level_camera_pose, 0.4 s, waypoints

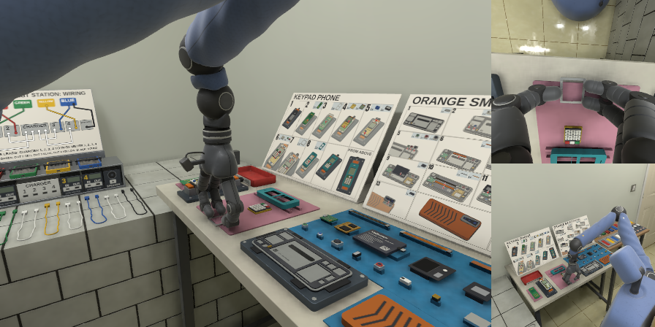R -65 295 656, -1 100 2, -50 -2 86, 34, tips 0 -30 160, 15 26 161, -15 26 161. Base. Camera 303, -1 25 97, 100 3 0
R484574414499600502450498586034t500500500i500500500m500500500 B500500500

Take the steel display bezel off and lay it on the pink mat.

R484574414499600502450498586031
